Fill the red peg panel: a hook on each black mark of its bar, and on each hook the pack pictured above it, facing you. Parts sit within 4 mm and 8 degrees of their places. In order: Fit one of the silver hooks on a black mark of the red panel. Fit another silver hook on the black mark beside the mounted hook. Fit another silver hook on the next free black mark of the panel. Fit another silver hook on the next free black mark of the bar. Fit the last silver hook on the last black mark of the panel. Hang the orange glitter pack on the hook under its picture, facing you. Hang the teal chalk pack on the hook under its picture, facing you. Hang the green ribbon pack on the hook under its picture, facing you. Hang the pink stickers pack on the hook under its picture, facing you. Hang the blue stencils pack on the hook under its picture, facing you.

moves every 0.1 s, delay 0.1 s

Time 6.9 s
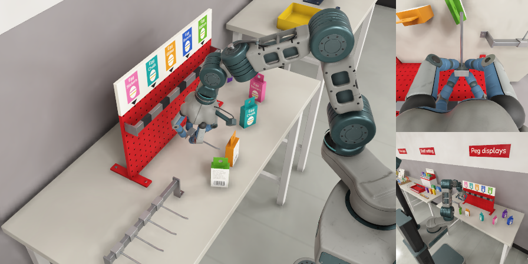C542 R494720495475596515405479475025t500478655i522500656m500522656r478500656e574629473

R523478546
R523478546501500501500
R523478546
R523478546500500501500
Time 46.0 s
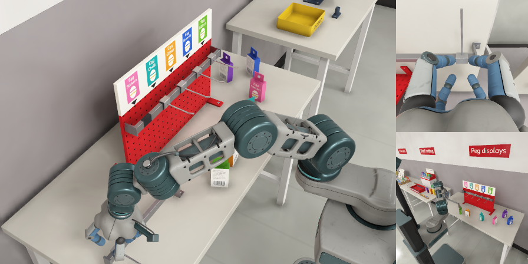C542 R446738410478596514405482476047t500467658i533500657m500533657r466500658e525656423

hold
R500500500
hold
hold
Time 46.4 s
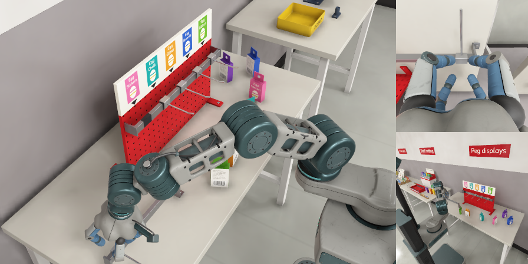C542 R446738410478596514405481476047t500467658i533500657m500533657r466500658e525656423

hold
R500511501
R500522501e497512502
R500526501
R500522501499499499500
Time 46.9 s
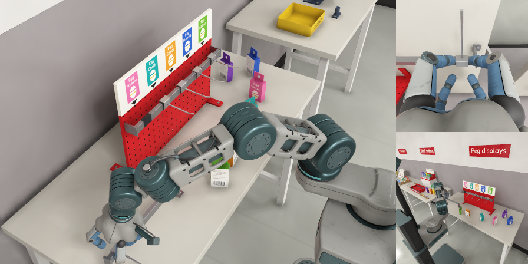C542 R446742411478596514405482476047t500467658i533500657m500533657r466500658e524658424

R501512501
R500503501500500500500
hold
R500500499t500506500i495500501m500495501r507500500
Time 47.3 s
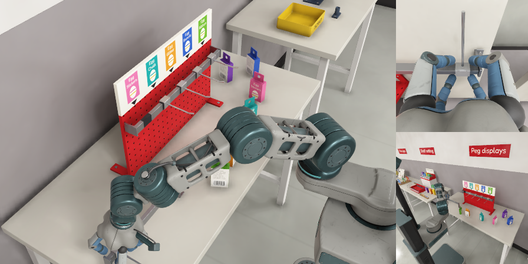C542 R446748411478597514405482475047t500467658i533500657m500533657r466500658e523661424

Rt500512500i489500501m500489501r513500500
Rt500512500i489500500m500489500
Rt500504499i494500498m500494498r506500498
Rt500508495i487500493m500488493r513500493
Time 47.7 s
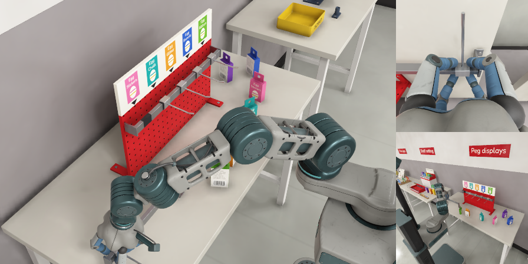C542 R446748411478597514405482475031t500475658i526500658m500525658r476500658e523661424

Rt500513492i480500489m500480489r520500489
R500498500t500513493i480500489r519500489
R500488500t500513493i480500489m500481490r519500489
R500478501t500514493i478500488m500480489r521500488
